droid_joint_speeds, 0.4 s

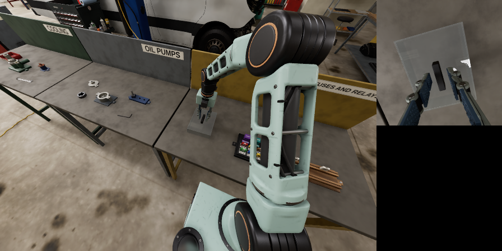R joints -24 40 11 95 -9 46 34, 477 277 78, -1 0 -100, 7 -100 0, 37. Torso joints 428. Base. Camera -13 164 675, 53 23 -81, 40 -92 0

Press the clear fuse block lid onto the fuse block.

[0.00, 0.00, 0.00, 0.00, 0.00, 0.00, 0.00, 0.94, 0.000, 0.000, 0.000, 0.000]
